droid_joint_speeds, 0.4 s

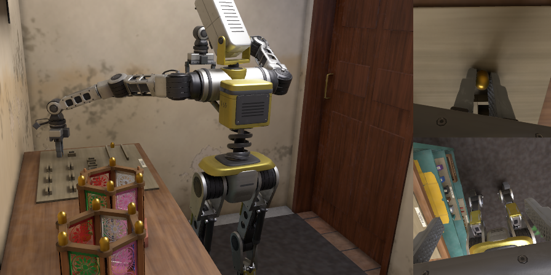R joints 113 13 -80 99 114 -101 89, 341 9 331, 0 0 -100, 0 -100 0, 110. L joints 84 29 118 43 75 70 1, 408 631 24, 0 -1 -100, 95 -30 0, 17. Torso joints 469. Base. Camera -1346 734 633, 87 -39 -30, -41 -91 3

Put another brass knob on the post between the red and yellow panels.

[0.00, 0.00, 0.00, 0.00, 0.00, 0.00, 0.00, 0.00, 0.34, -0.15, -0.12, 0.68, -0.02, -0.01, -0.46, 1.00, 0.000, 0.000, 0.000, 0.000]
